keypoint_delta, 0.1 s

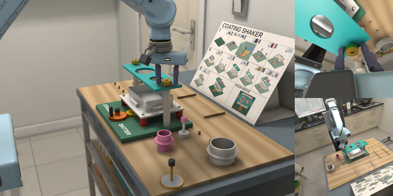R 32 328 942, 0 100 0, 96 0 -27, 39. Camera 1367, -1 38 93, 100 2 0

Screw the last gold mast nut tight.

R500500491494500472505500529
